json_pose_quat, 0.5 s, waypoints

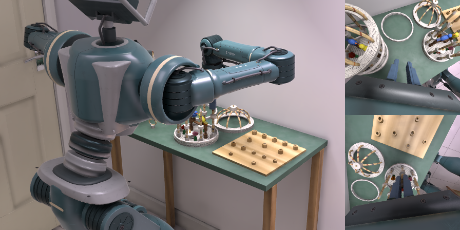R 400 -63 137, 0 -1 -100, -87 -50 0, 7. L 384 210 110, 43 -34 -84, -62 -79 0, 21. Base. Camera -906 -1119 864, 66 63 -41, 68 -73 -4
{"right": {"position": [0.400, -0.063, 0.137], "rotation": [0.003, 0.867, -0.499, 0.002], "gripper": 0.007}, "left": {"position": [0.384, 0.210, 0.110], "rotation": [0.092, 0.906, -0.314, 0.269], "gripper": 0.021}, "base": [0.000, 0.000, 0.000]}

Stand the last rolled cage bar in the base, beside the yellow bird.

{"right": {"position": [0.398, -0.061, 0.131], "rotation": [0.000, 0.866, -0.500, 0.001]}, "left": {"rotation": [0.094, 0.906, -0.317, 0.265]}}
